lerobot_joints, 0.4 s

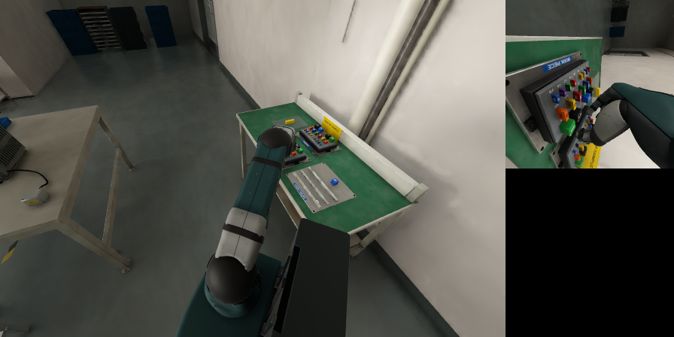R joints 88 61 71 -10 -62, 63 -783 917, -51 -53 -67, 72 -69 0, 19, tips 15 23 125, 15 71 126, 7 43 74. Torso joints 665. Base. Head -68 46. Camera -30 98 1618, 26 -64 -72, -93 -38 0
{"j1.pos": 88.1, "j2.pos": 61.0, "j3.pos": 71.2, "j4.pos": -9.6, "j5.pos": -61.5, "grip.pos": 20, "thumb_x.pos": 14.7, "thumb_y.pos": 22.7, "thumb_z.pos": 124.5, "index_x.pos": 14.8, "index_y.pos": 70.8, "index_z.pos": 125.7, "middle_x.pos": 6.5, "middle_y.pos": 43.5, "middle_z.pos": 74.2, "t1.pos": 665.5, "forward.pos": 0.0, "left.pos": 0.0, "turn_left.pos": 0.0, "pan.pos": -67.9, "tilt.pos": 46.1}

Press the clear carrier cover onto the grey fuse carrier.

{"j1.pos": 88.2, "j2.pos": 60.9, "j3.pos": 71.4, "j4.pos": -9.6, "j5.pos": -61.5, "grip.pos": 21, "thumb_x.pos": 14.8, "thumb_y.pos": 22.2, "thumb_z.pos": 124.6, "index_x.pos": 14.7, "index_y.pos": 71.1, "index_z.pos": 125.7, "middle_x.pos": 6.5, "middle_y.pos": 43.4, "middle_z.pos": 74.3, "t1.pos": 665.5, "forward.pos": 1.3, "left.pos": 0.0, "turn_left.pos": -0.6, "pan.pos": -67.7, "tilt.pos": 46.0}
